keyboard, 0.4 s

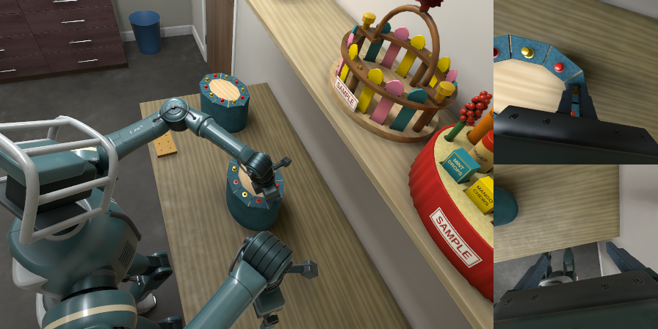R 66 668 182, 0 100 0, 33 0 -94, 110. L 152 900 572, 31 94 12, 33 1 -94, 13. Base. Camera 1080, 6 79 61, 100 -7 0

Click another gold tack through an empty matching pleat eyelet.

L> f2 w1 x13
